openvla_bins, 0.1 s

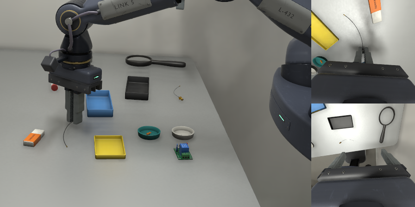R 65 -281 1411, -7 93 37, 1 -37 93, 110. L -178 30 1141, -7 93 37, -84 -26 47, 8. Camera 483, 7 -93 -37

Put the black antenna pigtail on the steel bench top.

128 128 128 128 128 128 255 127 131 129 128 128 128 0
